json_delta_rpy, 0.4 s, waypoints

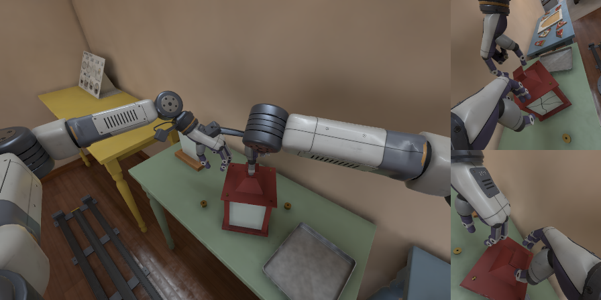R 540 108 1035, 7 1 -100, 98 20 7, 55, tips 15 12 124, 23 82 126, 7 82 126, -10 40 66, -22 39 59. L 528 220 995, 2 -12 -99, -20 97 -12, 32, tips 15 -23 124, 23 -70 125, 6 -71 125, -10 -40 66, -21 -39 60. Base. Camera 131 31 1407, 73 28 -62, 36 -93 0

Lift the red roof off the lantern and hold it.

{"right": {"position": {"x": -0.6, "y": 0.3, "z": -3.3}, "rotation": {"roll": 0.0, "pitch": 0.0, "yaw": 0.2}, "thumb": {"thumb_x": -0.7, "thumb_y": 0.1, "thumb_z": 0.1}, "index": {"index_x": 0.1, "index_y": 0.5, "index_z": -0.1}, "middle": {"middle_x": -0.5, "middle_y": 0.5, "middle_z": -0.1}, "ring": {"ring_x": -0.1, "ring_y": -0.5, "ring_z": -0.6}, "little": {"little_x": 0.6, "little_y": 0.3, "little_z": 0.1}}, "left": {"position": {"x": -0.4, "y": 0.4, "z": 0.1}, "rotation": {"roll": 0.0, "pitch": 0.0, "yaw": 0.1}, "thumb": {"thumb_x": 0.0, "thumb_y": -0.1, "thumb_z": 0.0}, "index": {"index_x": 0.0, "index_y": -0.6, "index_z": 0.1}, "middle": {"middle_x": 0.0, "middle_y": -0.4, "middle_z": 0.0}, "little": {"little_x": 0.2, "little_y": 0.0, "little_z": 0.2}}, "base": {"forward": 0.0, "left": 0.2, "turn_left": 0.0}}
